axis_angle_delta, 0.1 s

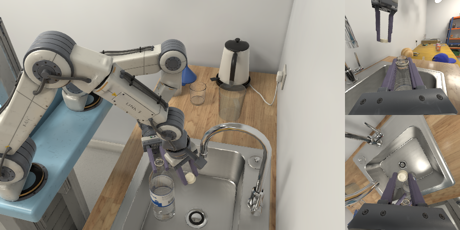R 715 -26 1128, 17 16 -97, -61 -76 -23, 30. L 605 34 1068, 47 -88 0, -88 -47 0, 28. Camera 833 -587 1863, -21 73 -65, 97 25 -3

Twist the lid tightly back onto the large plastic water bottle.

right position: -3.9 1.6 0.6; rotation: -0.32 0.18 0.93 12.3; gripper: 2.1
left position: 0.0 -0.1 0.0; rotation: -0.36 0.17 -0.92 0.1; gripper: 0.0
